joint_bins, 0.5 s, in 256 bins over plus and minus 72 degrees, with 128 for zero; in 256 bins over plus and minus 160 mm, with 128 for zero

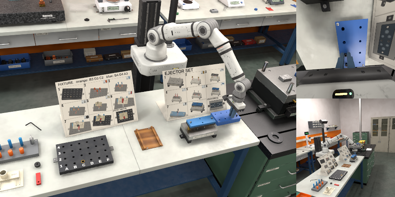R joints -27 57 76 0 47 116, 642 293 50, 0 0 -100, -100 -2 0, 9. Torso joints 562. Base. Camera 1645 -670 1150, -72 29 -63, 32 95 8

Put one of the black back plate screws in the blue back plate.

128 122 129 128 133 128 0 128 128 128 128
